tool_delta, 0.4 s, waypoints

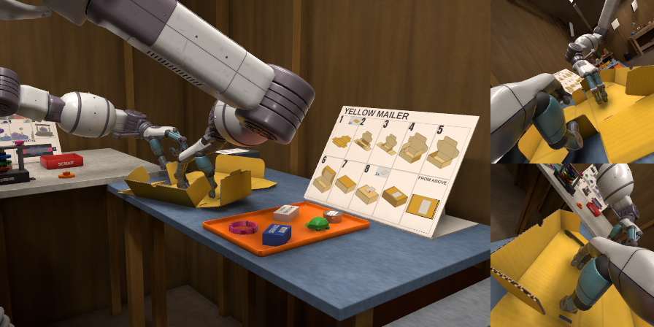R -141 339 1376, 7 99 13, -83 -1 55, 80, tips 21 7 153, 29 107 154, 6 107 154. L -219 289 1537, 49 81 -32, -67 59 45, 28, tips 24 -25 133, 24 -93 135, 8 -54 92. Base. Camera 362, 0 19 98, 100 0 0

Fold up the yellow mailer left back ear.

R503498516500500500498t501502500i501501500m500500500 L499466541482501500501t500500500i500499500m500501500 B500500500
